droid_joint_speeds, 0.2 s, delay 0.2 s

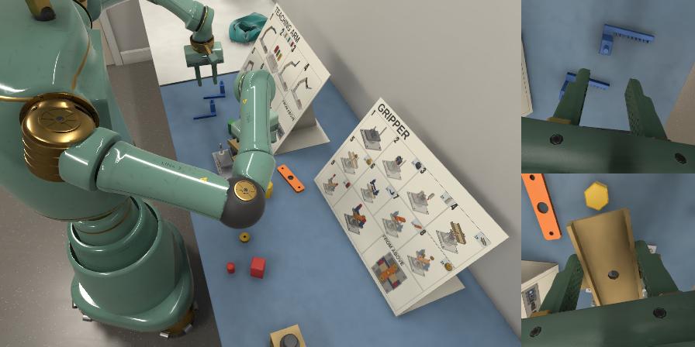R joints 79 33 -77 108 -146 120 102, 455 -123 133, -1 -1 -100, -94 -33 1, 53. L joints 82 56 -84 124 112 -108 7, 407 235 125, 0 2 -100, -100 9 0, 38. Torso joints 286. Base. Camera 260 -754 847, 20 61 -77, 95 -31 0

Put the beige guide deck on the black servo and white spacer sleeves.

[0.09, -0.54, -0.17, -0.23, 0.04, -0.06, 0.88, 0.61, -0.01, 0.00, 0.00, -0.01, -0.01, 0.01, -0.01, 0.66, 0.003, 0.000, 0.000, 0.00]
